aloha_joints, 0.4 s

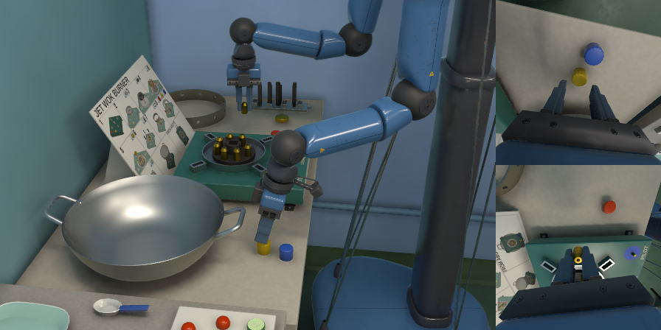R joints -8 4 100 0 -104 -83, 456 -168 147, 1 -1 -100, -100 0 -1, 18. L joints 26 -8 96 8 -77 -35, 405 337 59, 24 -4 -97, 15 99 0, 45. Torso joints 785. Base. Camera 409 1467 866, 2 -87 -49, -100 -1 -2
[0.447, -0.142, 1.676, 0.140, -1.335, -0.613, 0.48, -0.131, 0.065, 1.748, -0.007, -1.809, -1.445, 0.19, 0.785, 0.000, 0.000, 0.000]

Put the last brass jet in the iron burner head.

[0.447, -0.142, 1.676, 0.141, -1.335, -0.614, 0.48, -0.383, 0.109, 1.699, 0.000, -1.806, -1.364, 0.00, 0.785, 0.000, 0.000, 0.000]
